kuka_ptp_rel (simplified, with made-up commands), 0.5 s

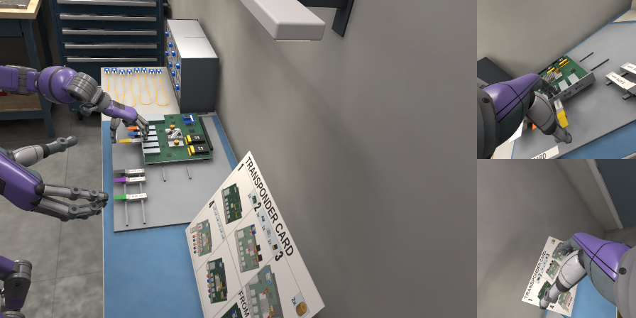R joints 39 75 41 139 -115 95 -42, 421 -356 414, 86 43 -27, 35 -89 -30, 96, tips 15 -12 123, 21 106 124, 4 106 125, -13 107 122. L joints 51 55 -32 125 32 -77 48, 500 235 51, 11 -1 -99, -99 -1 -11, 86, tips 15 4 125, 24 -97 125, 6 -97 125, -10 -40 66. Torso joints 439. Base. Camera 487 -845 815, 28 74 -61, 96 -27 11

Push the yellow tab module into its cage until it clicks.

L: PTP_REL {A1 -0.74, A2 -0.01, A3 -0.27, A4 0.22, A5 -1.60, A6 1.19, A7 0.03}
L: GRIP(55.2)
L: SET_thumb({thumb_x 0.1, thumb_y -13.6, thumb_z -0.4})
L: SET_index({index_x -0.1, index_y 15.8, index_z 0.1})
L: SET_middle({middle_x 0.0, middle_y 15.2, middle_z -0.7})
